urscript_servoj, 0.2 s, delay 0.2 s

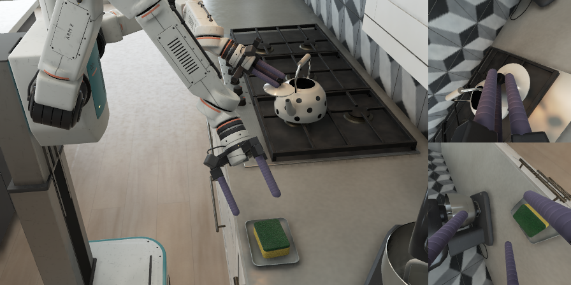R joints 159 5 -10 127 73 46 155, 542 -483 161, 32 -68 -65, -92 -7 -38, 116. L joints 96 37 88 119 16 74 24, 671 -29 223, 81 -35 -47, -55 -70 -44, 20. Torso joints 763. Camera 393 -1215 814, 5 83 -56, 100 -9 -3
servoj([2.7789, 0.0948, -0.1679, 2.2209, 1.2820, 0.7941, 2.7044]) # right
rq_move(0) # right
servoj([1.6806, 0.6464, 1.5428, 2.0843, 0.2758, 1.2894, 0.4251]) # left
rq_move(212) # left
set_torso([0.763])

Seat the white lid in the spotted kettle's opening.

servoj([2.7764, 0.0945, -0.1674, 2.2197, 1.2814, 0.7948, 2.7056]) # right
servoj([1.6812, 0.9254, 1.5724, 2.1810, 0.4981, 1.0477, 0.2710]) # left
rq_move(230) # left
